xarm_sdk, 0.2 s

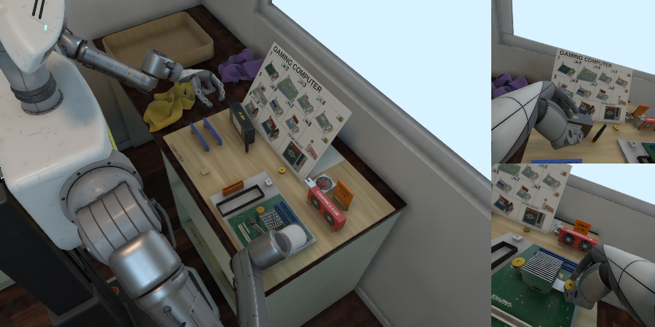R 459 -216 67, 0 28 -96, 100 -4 -1, 9, tips 16 33 134, 17 67 135, 7 49 68, -11 46 60. L 530 301 185, 13 -76 -64, -98 -18 0, 32, tips 15 -26 134, 26 -75 135, 7 -75 136, -11 -44 71. Base. Camera 81 -602 1133, 33 51 -79, 84 -54 0
right.set_servo_cartesian([459.0, -216.4, 67.2, -179.6, -16.6, 87.8])
right.set_gripper_position(73)
right.move_thumb(15.7, 33.1, 134.2)
right.move_index(16.7, 67.3, 135.1)
right.move_middle(7.1, 49.0, 67.5)
right.move_ring(-11.0, 46.3, 60.0)
left.set_servo_cartesian([529.6, 300.6, 185.0, 180.0, -50.4, -79.9])
left.set_gripper_position(264)
left.move_thumb(14.6, -26.2, 134.1)
left.move_index(26.0, -74.7, 135.2)
left.move_middle(6.9, -74.5, 135.6)
left.move_ring(-10.7, -43.6, 70.9)
base.move(0.0, 0.0, 0.0)

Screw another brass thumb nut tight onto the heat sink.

right.set_servo_cartesian([458.7, -216.2, 66.3, -179.6, -16.5, 87.8])
right.set_gripper_position(70)
right.move_thumb(15.7, 32.1, 134.3)
right.move_index(16.7, 67.4, 135.2)
right.move_middle(7.1, 48.8, 68.2)
right.move_ring(-10.9, 46.3, 60.0)
left.set_servo_cartesian([529.8, 300.3, 185.3, 180.0, -50.4, -79.9])
left.set_gripper_position(263)
left.move_thumb(14.3, -25.5, 134.0)
left.move_ring(-10.7, -43.6, 71.0)
base.move(-0.1, 0.0, 0.0)
